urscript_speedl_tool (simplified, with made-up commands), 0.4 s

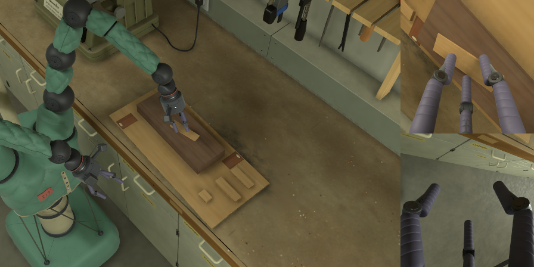R -247 1468 829, 59 81 -2, 81 -59 -2, 80. L -2 1466 1090, 31 91 -27, -91 21 -35, 38. Camera 1605, 4 81 59, 100 -5 0

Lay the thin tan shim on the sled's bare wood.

right: speedl(in_tool([0.000, 0.000, 0.000, 0.00, 0.00, 0.00]), a=5)
right: rq_move(55)
left: speedl(in_tool([0.189, 0.059, 0.087, -0.24, 0.14, 0.60]), a=5)
left: rq_move(182)
